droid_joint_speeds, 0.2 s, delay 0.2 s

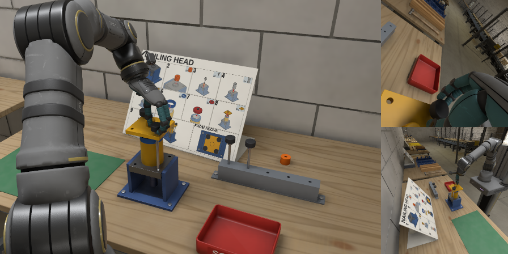R joints -35 34 -18 78 -16 96 135, 463 79 224, 0 0 -100, -44 -90 0, 31, tips 13 17 105, 20 61 105, 5 61 106. Torso joints 567. Base. Camera -174 -268 605, 82 33 -47, 38 -92 0

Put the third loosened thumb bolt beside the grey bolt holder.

[0.00, 0.01, 0.00, 0.00, 0.01, 0.00, 0.00, 0.63, -0.002, 0.012, 0.000, 0.000, -0.010, 0.000, 0.000, -0.010, 0.000, 0.000, 0.000, 0.000, 0.00]
